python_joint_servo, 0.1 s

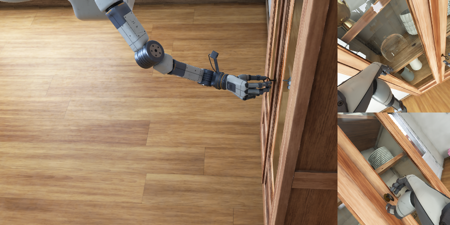R joints 36 29 -74 49 -66 -61 -144, 611 -285 876, 97 24 -8, 25 -93 26, 36, tips 16 21 124, 24 72 126, 6 72 125, -10 40 64, -21 39 56. L joints 88 10 -60 82 48 -102 57, 532 -6 1142, 0 0 -100, -100 0 0, 96, tips 15 12 123, 21 -106 124, 4 -106 125, -13 -107 122, -28 -104 102. Torso joints 614. Camera 494 -1437 1999, -14 66 -74, 99 11 -10
right.servo_j([0.630, 0.515, -1.288, 0.862, -1.144, -1.059, -2.521])
right.gripper.move(0.036)
right.move_thumb(0.016, 0.021, 0.124)
right.move_index(0.024, 0.072, 0.126)
right.move_middle(0.006, 0.072, 0.125)
right.move_ring(-0.010, 0.040, 0.064)
right.move_little(-0.021, 0.039, 0.056)
left.servo_j([1.535, 0.183, -1.054, 1.437, 0.843, -1.772, 0.998])
left.gripper.move(0.096)
left.move_thumb(0.015, 0.012, 0.123)
left.move_index(0.021, -0.106, 0.124)
left.move_middle(0.004, -0.106, 0.125)
left.move_ring(-0.013, -0.107, 0.122)
left.move_little(-0.028, -0.104, 0.102)
torso.move(0.614)

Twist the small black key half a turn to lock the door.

right.servo_j([0.616, 0.535, -1.284, 0.905, -1.138, -1.073, -2.538])
right.gripper.move(0.035)
right.move_index(0.024, 0.072, 0.125)
right.move_ring(-0.010, 0.040, 0.065)
right.move_little(-0.021, 0.040, 0.058)
